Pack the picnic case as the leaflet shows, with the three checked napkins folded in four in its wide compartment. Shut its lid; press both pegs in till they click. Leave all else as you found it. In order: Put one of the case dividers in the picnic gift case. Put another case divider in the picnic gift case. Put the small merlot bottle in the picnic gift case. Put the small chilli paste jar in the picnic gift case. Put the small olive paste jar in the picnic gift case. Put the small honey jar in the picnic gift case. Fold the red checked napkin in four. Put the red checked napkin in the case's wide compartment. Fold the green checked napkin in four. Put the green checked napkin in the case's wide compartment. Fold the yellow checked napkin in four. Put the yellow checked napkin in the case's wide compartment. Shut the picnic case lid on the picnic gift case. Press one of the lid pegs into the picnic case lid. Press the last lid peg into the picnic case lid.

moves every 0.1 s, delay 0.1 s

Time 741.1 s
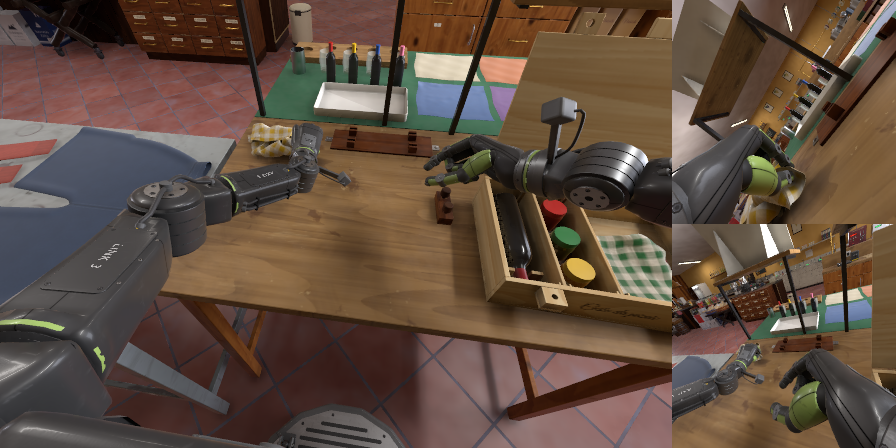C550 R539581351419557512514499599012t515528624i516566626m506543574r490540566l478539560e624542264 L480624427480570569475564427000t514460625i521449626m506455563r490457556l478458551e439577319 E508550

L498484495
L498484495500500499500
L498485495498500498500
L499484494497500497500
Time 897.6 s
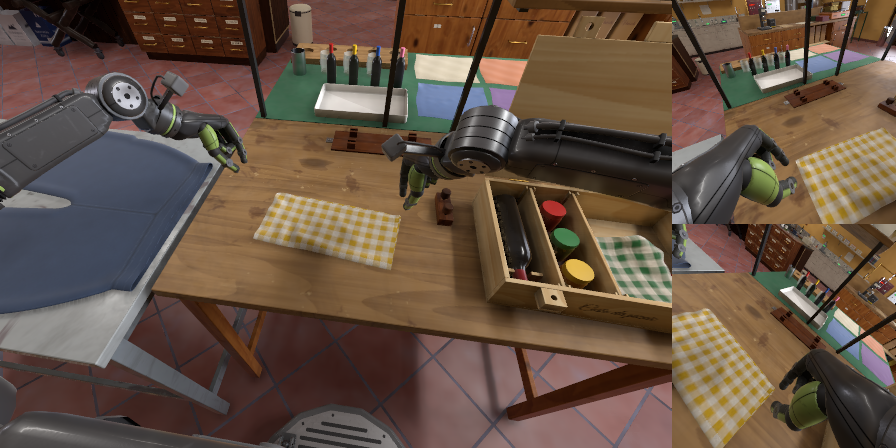C550 R531598353490600499490500600009t515530625i515564625m507543574r490540566l478539559e606545290 L447598375546587480473493404008t515470624i516437625m506457574r490460566l479461560e384559293 E508550

hold
hold
R496499500500496500500t500494500i500506500
R491499501501492500500t500483500i500517500
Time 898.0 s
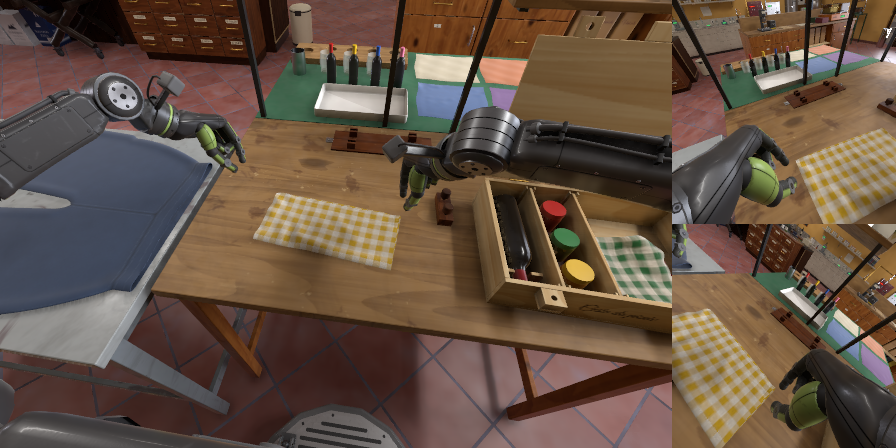C550 R531598353490600499490500599009t515530625i515564625m507543574r490540566l478539559e606545290 L446598375546587481473493404008t515470624i516437625m506457574r490460566l479461560e383559292 E508550

R488501502501490500500t500472500i499527500
R485502502500487499500i500522500
R482502503500484499500
R480502503501483499500
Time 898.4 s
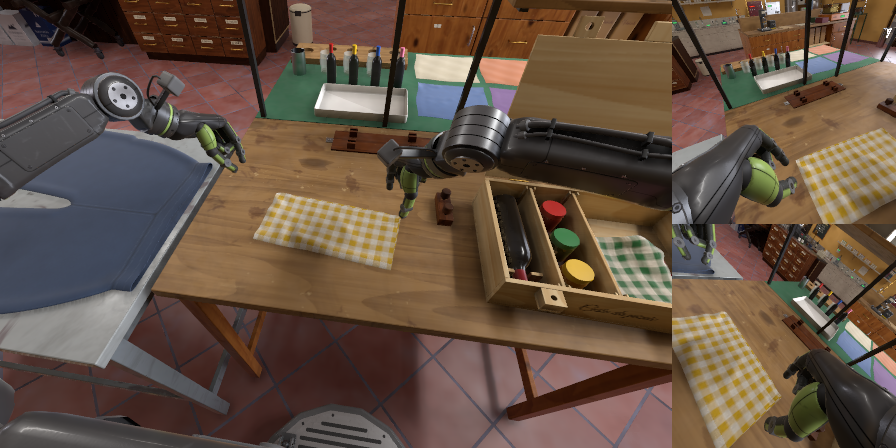C550 R526599354492600498475500597046t515505625i514589626m507544574r490540566l478539559e603546292 L446597375546587481473493404008t515470624i516437625m506457574r490460566l479461560e383559293 E508550

R480504503501483499500
R480505503501482499500
R481505503501482499500
R482505503501483499500e486504509
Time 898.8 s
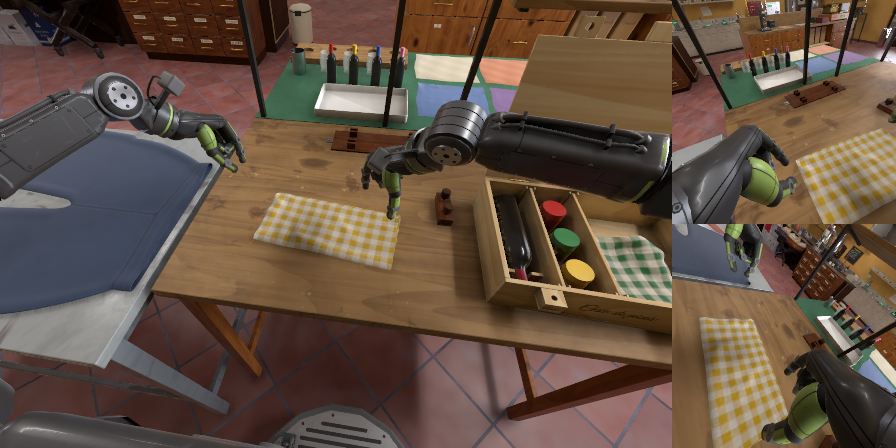C550 R517601356494600497450500587052t515501625i515592626m507544574r490540566l478539559e598547296 L446597375546587481473493404008t515470624i516437625m506457574r490460566l479461560e383559293 E508550

R482506503501482500500e485505509
R482507503501482500500
R482508503501482499500
R481509502502482499500
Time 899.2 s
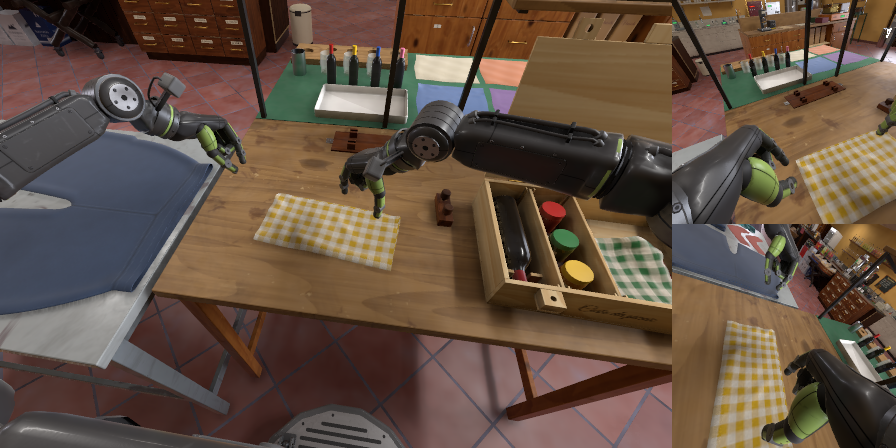C550 R509605357496600497429500570052t515501625i515592626m507544574r490540566l478539559e591551300 L446598375546587481473493404008t515470624i516437625m506457574r490460566l479461560e383559292 E508550

R481511502502482500500
R482511503502482500500
R484513502502483500500
R486515501502483500500
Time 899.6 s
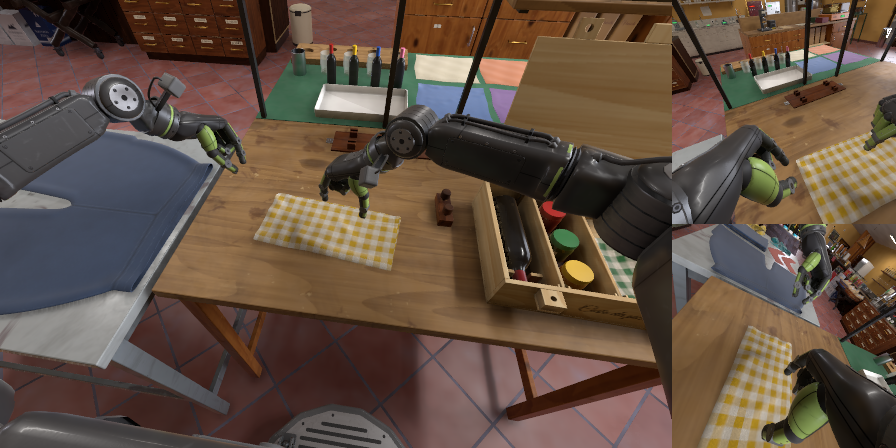C550 R500610359498600498413499548052t515501625i515592626m507544574r490540566l478539559e583557303 L446598375546587481473493404008t515470624i516437625m506457574r490460566l479461560e383559292 E508550

R489517501502484500500
R492519500501487500500
R495521499501492499500
R498520500
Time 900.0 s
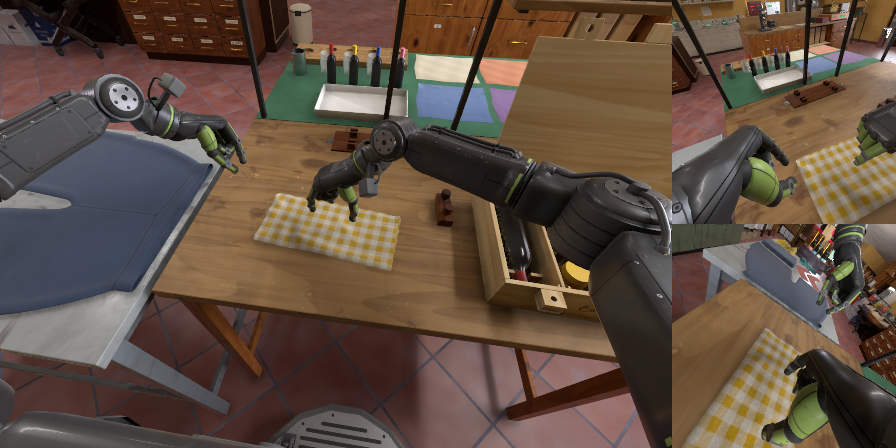C550 R495617360499600500404499527052t515501625i515592626m507544574r490540566l478539559e575564305 L446598375546587481473493404008t515470624i516437625m506457574r490460566l479461560e383559292 E508550

R499516499
R500511499
hold
R501500499
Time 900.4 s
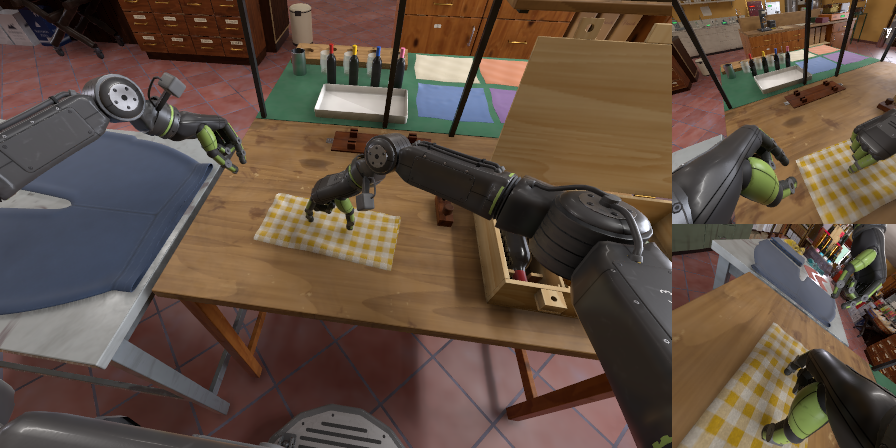C550 R494625360500600501403499525052t515501625i515592626m507544574r490540566l478539559e572569305 L446598375546587481473493404008t515470624i516437625m506457574r490460566l479461560e383559292 E508550

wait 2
R501499499
R501501499
R500502498e498500501
R500501498e499497501
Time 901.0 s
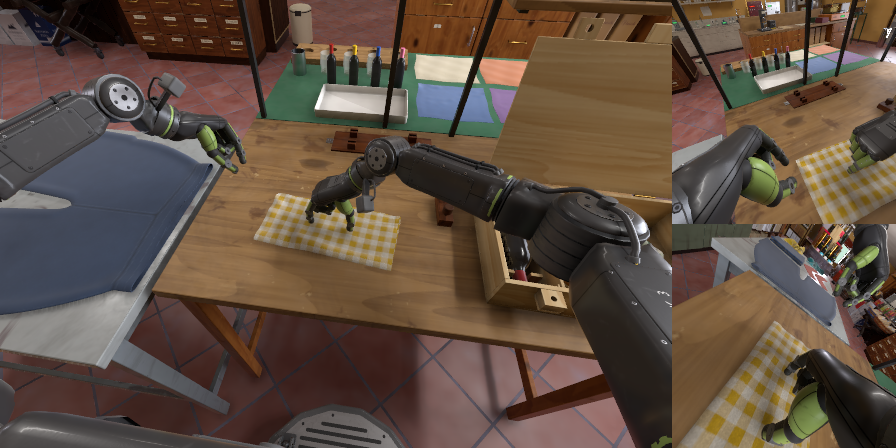C550 R494626360500600501403499525052t515501625i515592626m507544574r490540566l478539559e572569305 L446598375546587481473493404008t515470624i516437625m506457574r490460566l479461560e383559292 E508550

R501500499e498500501
R501501499e498502500
R501502499
R501502499
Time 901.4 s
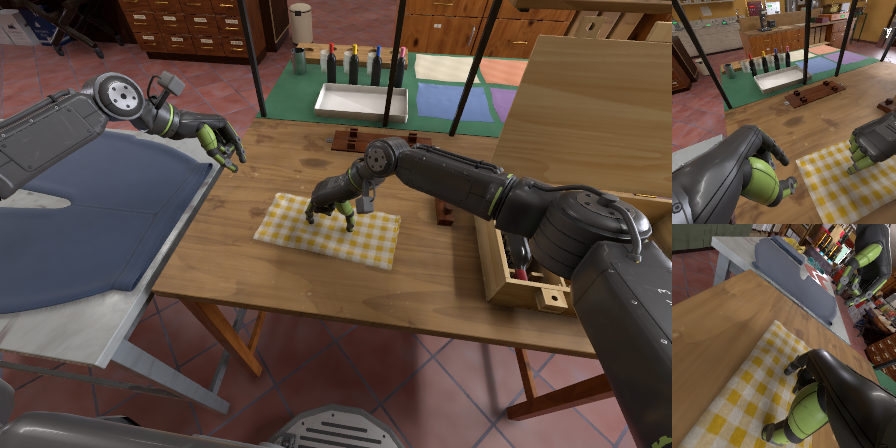C550 R494626360500600501403499525052t515501625i515592626m507544574r490540566l478539559e572568305 L446597375546587481473493404008t515470624i516437625m506457574r490460566l479461560e383559292 E508550

R500502498
R500501498
R501501499t500501500
R501503499t500506500i500495500m500500499r500500499
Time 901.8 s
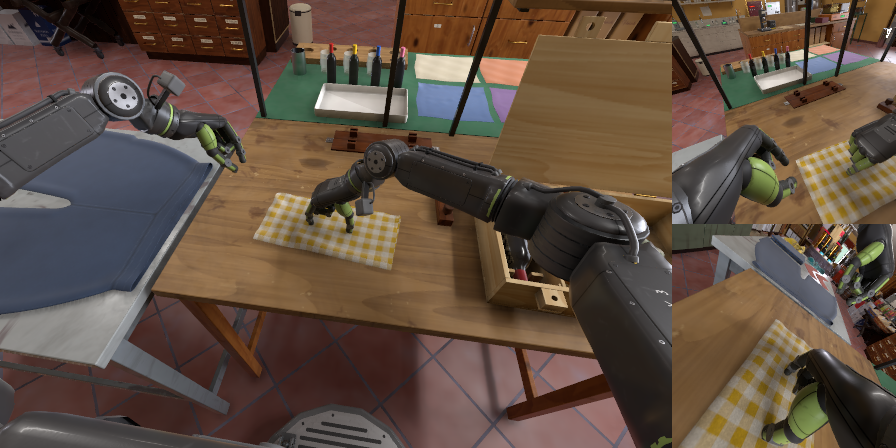C550 R494627360499600501403499525052t515501625i515592626m507544574r490540566l478539559e572569305 L446597375546587481473493404008t515470624i516437625m506457574r490460566l479461560e383559292 E508550

R501499499t500510501i500491501m500500497r500500497l501500497
hold
Rt501509500i501492500m500500497r500500497
Rm500500497r500500497l501501498
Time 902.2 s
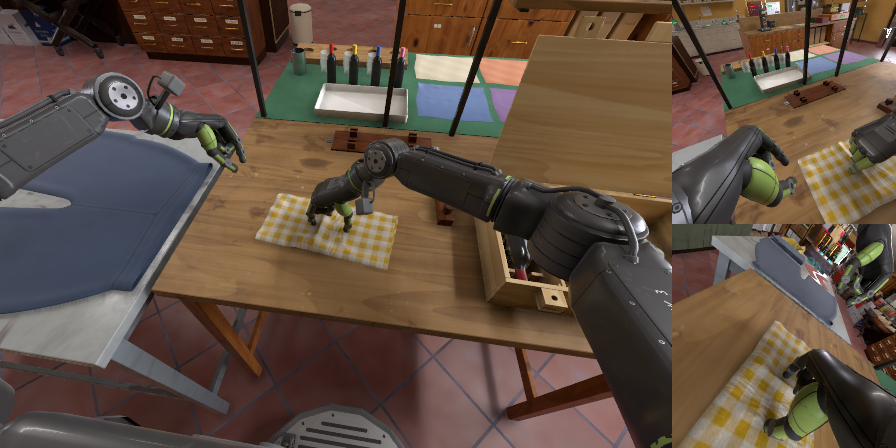C550 R494627360499600501403499525042t515508625i515585626m507544571r490540563l479539557e572569305 L446597375546587481473493404008t515470624i516437625m506457574r490460566l479461560e383559293 E508550

Rt500505499i500495499m500500497l501501498
Rt500508499i500492499m500500497r500500497l500501498
Rt500508499m500500497r500500497l500500498
Rm500500497l500500498
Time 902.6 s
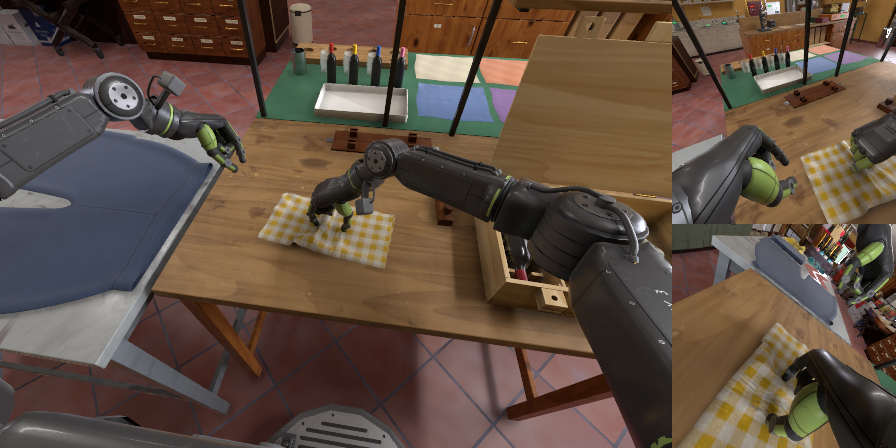C550 R494627360500600501403499525031t515515624i515577625m507544568r490540560l479540554e572569305 L446597375546587481473493404008t515470624i516437625m506457574r490460566l479461560e383559293 E508550

R501502499t500504500i500497500m500501498r500501499l500501499
Rm500500501r499502500l500500501
R501503498i500499500m500500502r499501502l500500502
Rm500500504r500500503l500499503
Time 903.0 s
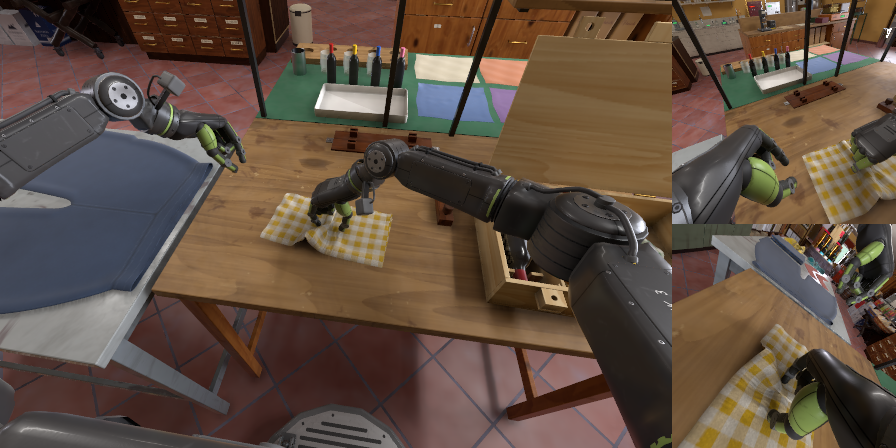C550 R494627361499600501403499525026t515518624i515574625m507544566r490541559l479541553e572569305 L446597375546587481473493404008t515470624i516437625m506457574r490460566l479461560e383559293 E508550

R501504499t500501500m500500503r500500503
Rm500500503r500500503l501499502
Rm500500502l501500502
Rm500500502
Rt500501500r500500501l500500501
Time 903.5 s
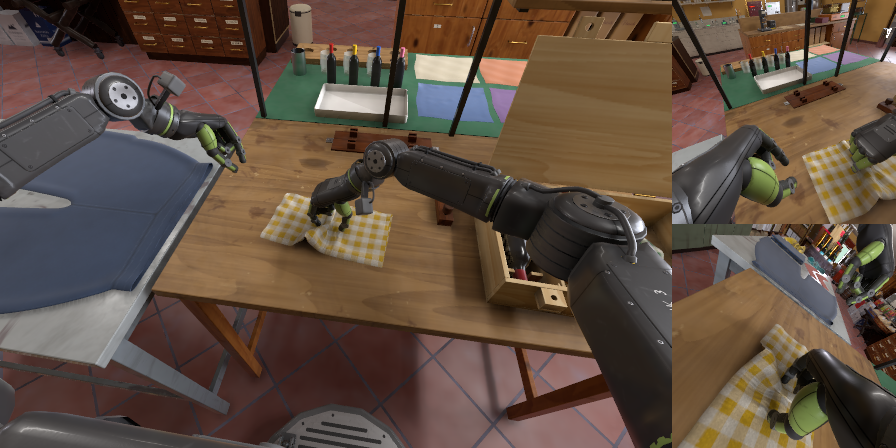C550 R494627361500600501403499525026t515518624i515574625m507544571r490541563l479540557e572569305 L446597375546587481473493404008t515470624i516437625m506457574r490460566l479461560e383559293 E508550

Rm500500502
Ri500501500r500499501
Rl500500501
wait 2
Rt500504500i500497500
Rt500508499i500493499m500500498r500501498l501500498
Rt500510499i500491499m500500497r500500497
Rt500510499i501492499m500500497r500500497l501501497
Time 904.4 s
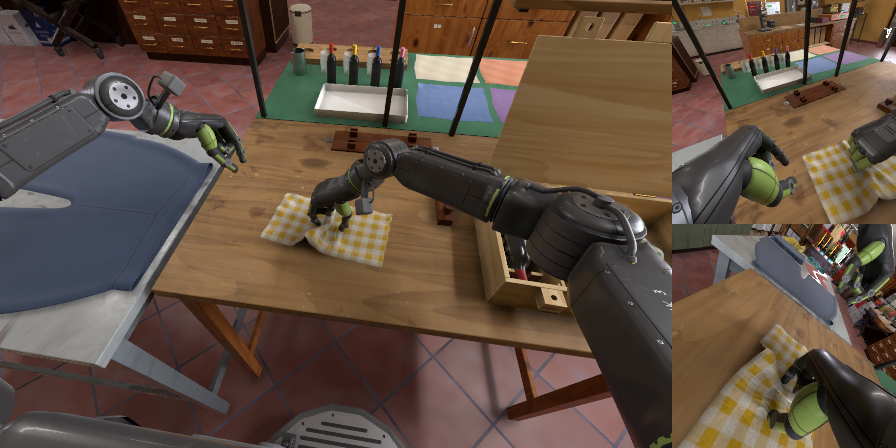C550 R494627361500600501403500525024t515519624i515573625m507544572r490540564l478539558e572569305 L446597375546587481473493404008t515470624i516437625m506457574r490460566l479461560e383559293 E508550

Rt501509499i501494499m500500497r500500497
Rt501508499i501495499m500500497r500500497l500500498
R500503498500500501500m500500497l500500498
R500503498t500505500i500496500m500500497r500501497l500500498
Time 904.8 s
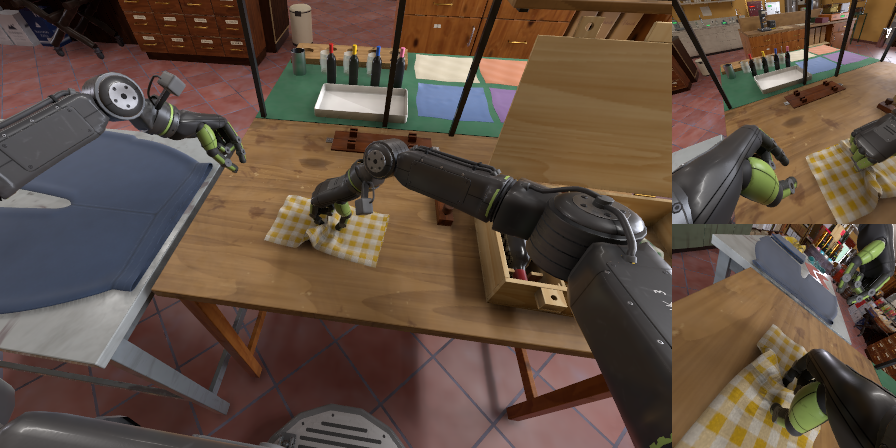C550 R494627361500600501403500525011t516528623i516564623m507544568r490540560l479540555e572569305 L446597375546587481473493404008t515470624i516437625m506457574r490460566l479461560e383559293 E508550

Rt500504500m500500497l500501498
Rt500504500i500497500m500500497r500501498l500501498
R501504498t500505499i500496499m500501498r500501498l500501498
Rt500505499m500501498
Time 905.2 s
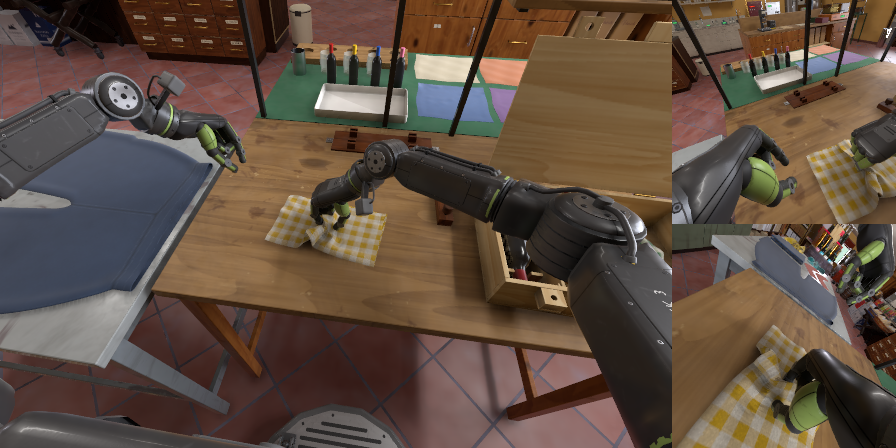C550 R494627361499600501403499525006t515532623i516561624m507544564r490541557l478541552e572569305 L446597375546587481473493404008t515470624i516437625m506457574r490460566l479461560e383559293 E508550

Ri500497500r499501499
R500503499t501504500r499502499
Ri500498500
Rt500504500i500497500r500501500
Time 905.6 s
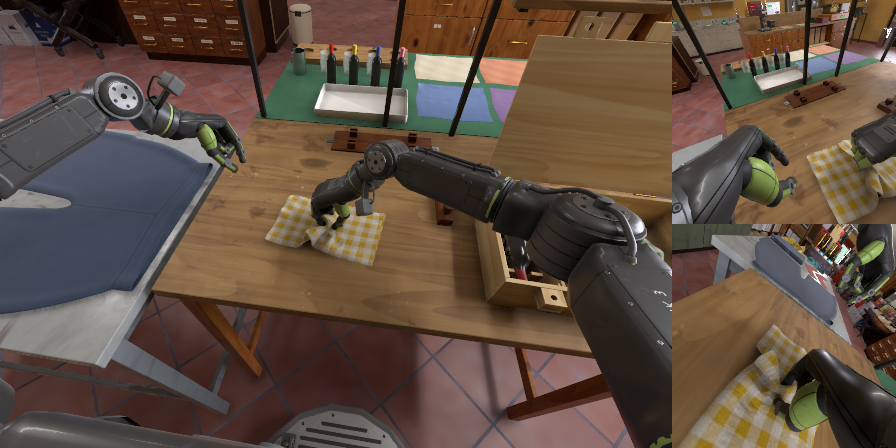C550 R494628361499600501403499525002t515535622i516558623m507545562r490543556l478542551e572569305 L446597375546587481473493404008t515470624i516437625m506457574r490460566l479461560e383559293 E508550

R501504498t500504499
Rt500505499i500496499
Ri501496499
hold
Rt501504500i501496499
hold
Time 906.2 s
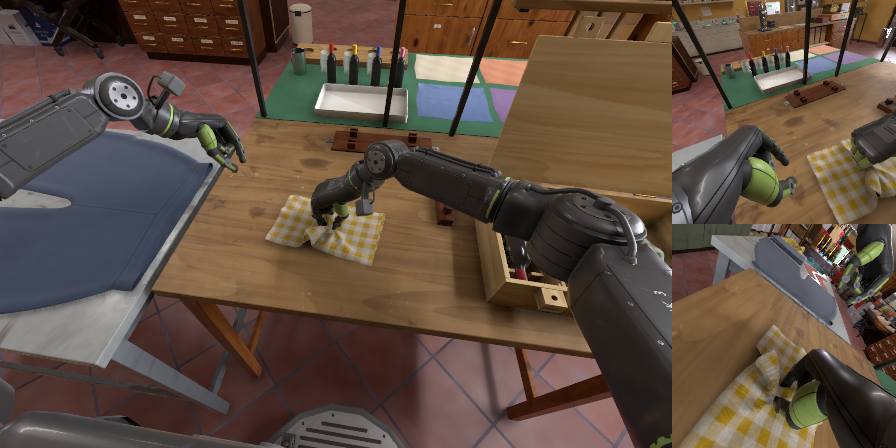C550 R494627361499600501403499525000t515538622i517556624m507545562r490543556l478542551e572569305 L446597375546587481473493404008t515470624i516437625m506457574r490460566l479461560e383559293 E508550

hold
R501504498t500504499i500495499
hold
hold
Rt501505499i501494498
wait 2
Rt501507498i501492498m500500501
Rt502514495i503485494
Rt502516494i503483493
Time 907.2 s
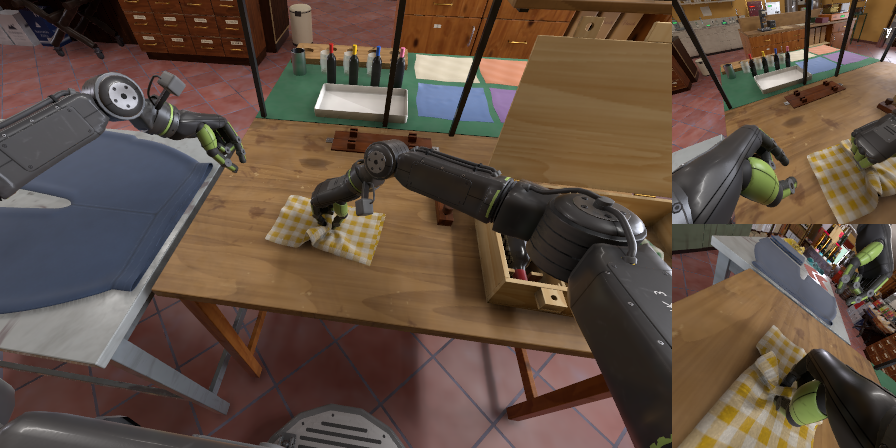C550 R493627361499600501403499525000t515539623i516556624m507545563r490543556l478542551e572569305 L446597375546587481473493404008t515470624i516437625m506457574r490460566l479461560e383559293 E508550

Ri503483493
R502504498t502516494
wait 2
R501500499i503482492
R502500498
R502497498m500500499
